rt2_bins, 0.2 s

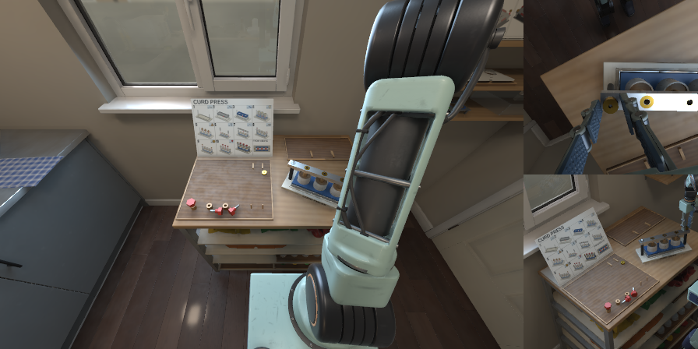R 419 -250 1037, 0 0 -100, 18 98 0, 34. Base. Camera -2 136 1561, 65 0 -76, 1 -100 0

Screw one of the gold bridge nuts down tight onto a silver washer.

0 128 128 128 128 128 206 192 128 128 128
